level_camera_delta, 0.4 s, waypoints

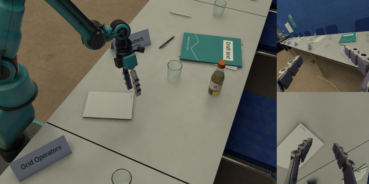R -30 873 796, 17 94 -29, 49 -34 -80, 63. L -409 655 1271, 94 14 32, 31 14 -94, 116. Camera 992, -1 75 66, 100 1 0

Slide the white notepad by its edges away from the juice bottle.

R498487504500499499552 L500500500
